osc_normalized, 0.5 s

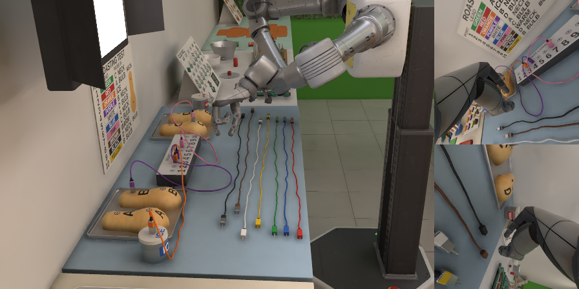R 515 -205 76, -2 -75 -66, 100 -2 0, 13, tips 15 30 134, 16 71 135, 7 47 80, -11 44 71. L 547 362 169, 6 33 -94, -98 -17 -12, 12, tips 15 -30 134, 16 -71 136, 7 -47 80, -11 -44 71. Base. Camera 372 1857 801, 12 -90 -41, -99 -11 -5

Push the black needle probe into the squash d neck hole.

[0.046, 0.057, -0.066, -0.052, 0.005, -0.006, 0.77, 0.000, 0.000, 0.000, 0.000, 0.000, 0.000, 0.000, 0.000, 0.000, 0.000, 0.000, 0.000, -0.042, 0.736, -0.029, 0.426, 0.126, -0.107, 0.77, 0.000, 0.000, 0.000, 0.000, 0.000, 0.000, 0.000, 0.000, 0.000, 0.000, 0.000, 0.000, 0.000, 0.000, 0.000]
